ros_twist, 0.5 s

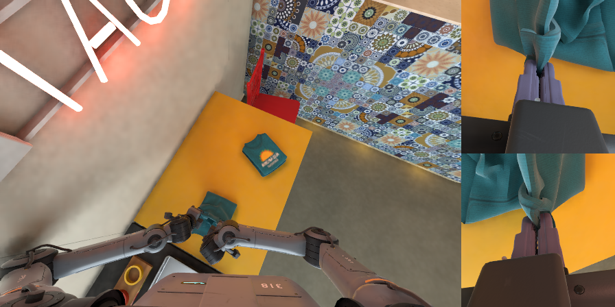R 141 32 919, 27 -13 -95, 87 -40 30, 7. L 195 151 920, 26 -12 -96, -87 40 -29, 6. Base. Camera 212 2 1766, 31 1 -95, 3 -100 0

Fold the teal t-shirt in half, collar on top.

right_twist: {linear: {x: -0.069, y: 0.031, z: -0.066}, angular: {x: -0.04, y: -0.09, z: 0.00}}
right_gripper: {position: 0.005}
left_twist: {linear: {x: -0.070, y: 0.033, z: -0.065}, angular: {x: -0.05, y: -0.09, z: -0.01}}
left_gripper: {position: 0.005}
cmd_vel: {linear: {x: 0.000, y: 0.000}, angular: {z: 0.000}}
